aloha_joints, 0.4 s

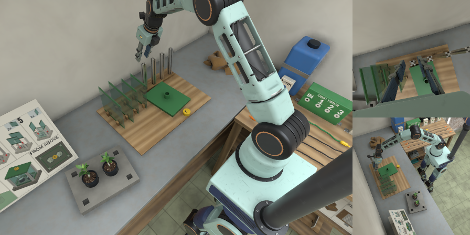R joints 5 47 -12 75 20 39 -25, 720 -119 245, 37 0 -93, 0 -100 -1, 42. Torso joints 438. Base. Camera 35 426 869, 39 -48 -78, -73 -69 6
[0.079, 0.812, -0.203, 1.317, 0.358, 0.678, -0.429, 0.30, 0.438, 0.000, 0.000, 0.000]

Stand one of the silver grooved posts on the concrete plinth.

[0.092, 0.856, -0.181, 1.338, 0.369, 0.611, -0.449, 0.30, 0.438, 0.000, 0.000, 0.000]
